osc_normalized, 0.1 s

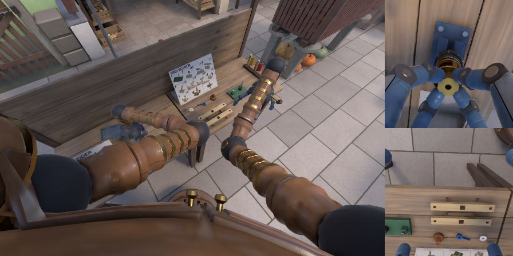R 718 -269 330, 0 0 -100, 0 100 0, 195, tips 0 -110 179, 109 0 179, 0 109 179, -109 0 179. L 476 431 168, 0 0 -100, 18 -98 1, 23, tips 0 20 178, 21 -1 179, -1 -22 178, -21 0 178. Base. Camera 104 10 1057, 48 8 -87, 16 -99 0

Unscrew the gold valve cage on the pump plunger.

[0.000, 0.000, 0.000, 0.000, 0.000, 0.000, -1.00, 0.000, 0.000, 0.000, 0.000, 0.000, 0.000, 0.000, 0.000, 0.000, 0.000, 0.000, 0.000, 0.000, 0.000, 0.000, -0.006, 0.003, 0.326, 0.92, 0.000, 0.000, 0.000, 0.000, 0.000, 0.000, 0.000, 0.000, 0.000, 0.000, 0.000, 0.000, 0.000, 0.000, 0.000]
